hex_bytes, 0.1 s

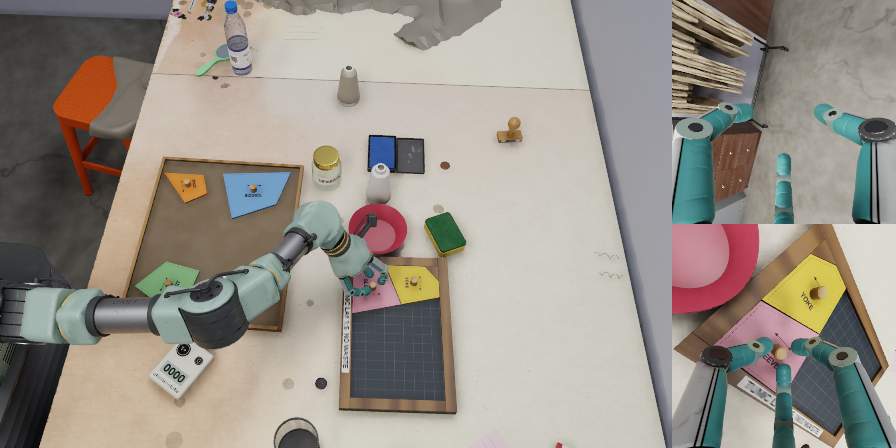R 69 1187 581, 48 87 -10, 27 -25 -93, 26, tips 0 -22 147, 16 9 147, -19 11 147. L -1313 1098 785, -72 61 33, 64 40 66, 73, tips 0 45 146, 39 -22 146, -39 -22 146. Base. Camera 1987, -1 85 52, 100 1 0

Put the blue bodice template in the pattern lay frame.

7FE78E73F850836771D268008008008008008008008008008008008008008008007C1800800800800800800800800800800800800
